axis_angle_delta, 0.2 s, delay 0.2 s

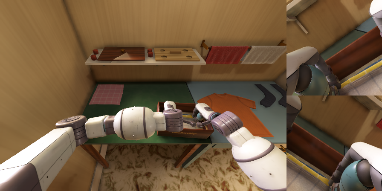R 589 -340 72, 21 -1 -98, 98 -4 21, 0, tips 18 48 154, 27 62 155, 6 64 154. L 604 -162 73, 21 -1 -98, -97 7 -21, 0, tips 20 -50 153, 30 -64 155, 6 -61 154. Base. Head 0 46. Camera 187 0 682, 70 0 -72, 0 -100 0

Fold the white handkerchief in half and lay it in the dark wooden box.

right position: 0.0 0.0 0.0; gripper: 2.0; thumb: 0.4 -1.1 0.0; index: 0.3 1.7 0.0; middle: 0.0 1.4 0.1
left position: 0.0 0.0 0.0; rotation: 0.88 -0.38 0.29 0.1; gripper: 1.9; thumb: 0.1 1.2 -0.1; index: 0.0 -1.5 -0.1; middle: 0.0 -1.7 0.0
base: 0.0 0.0 0.0
